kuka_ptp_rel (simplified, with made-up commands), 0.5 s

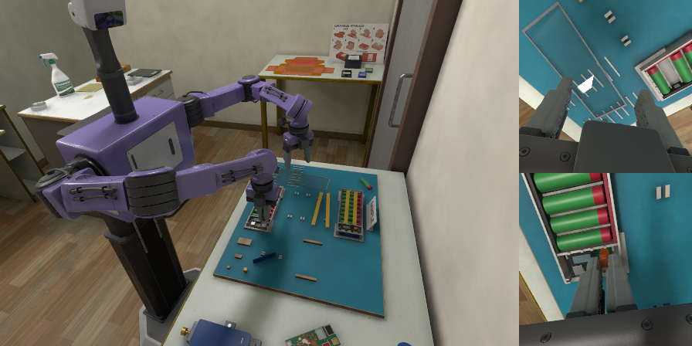R joints 107 1 67 88 85 82 -41, 436 81 62, 1 0 -100, 99 14 1, 10. L joints 94 71 91 111 -49 -115 38, 466 321 131, 0 1 -100, -64 -76 -1, 73. Torso joints 807. Base. Camera 730 -516 723, -36 72 -59, 91 42 -5

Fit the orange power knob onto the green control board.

R: PTP_REL {A1 -1.17, A2 -0.42, A3 -0.65, A4 -0.40, A5 -0.60, A6 -1.01, A7 0.59}
R: GRIP(0.0)
